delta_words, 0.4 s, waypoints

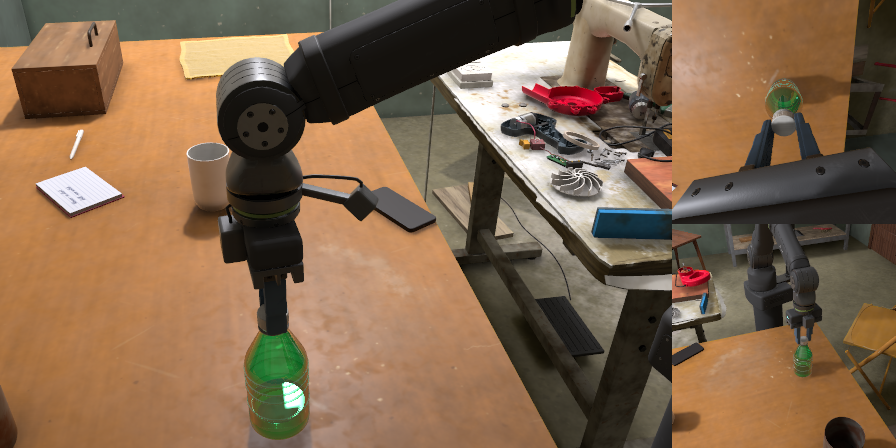R -66 442 523, 0 100 0, 26 0 -97, 31. Camera 606, 0 54 84, 100 0 0

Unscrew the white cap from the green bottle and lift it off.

R down 3 ccw 50 close 30
